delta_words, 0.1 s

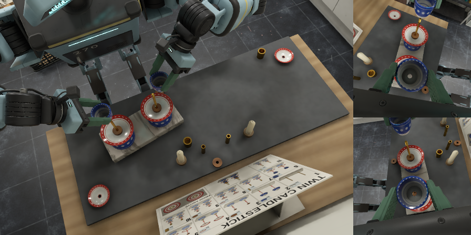R -268 671 350, 54 77 33, 53 -1 -85, 56. L -105 671 450, -54 77 -34, -53 0 85, 56. Base. Camera 916, -7 90 44, 100 8 0

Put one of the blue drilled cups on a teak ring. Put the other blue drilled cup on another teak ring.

R right 8 down 3 away 5 tipaway 0 close 10 L left 21 up 1 near 14 tipaway 0 close 10 B500500500
